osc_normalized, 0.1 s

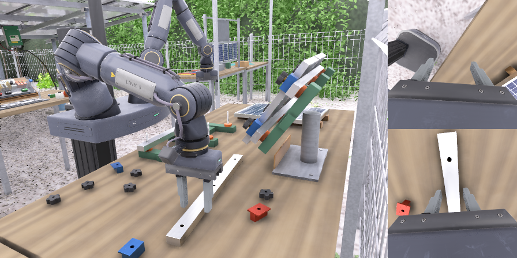R 626 -404 30, 0 0 -100, -100 -9 0, 46. L 217 459 103, 1 1 -100, 87 49 1, 80. Base. Camera 910 -874 362, -49 82 -29, 87 50 -5

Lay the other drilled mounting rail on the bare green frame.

[-0.013, 0.151, 0.042, 0.000, 0.000, 0.000, 0.17, 0.000, 0.000, 0.000, 0.000, 0.000, 0.000, -0.45, 0.000, 0.000, 0.000]
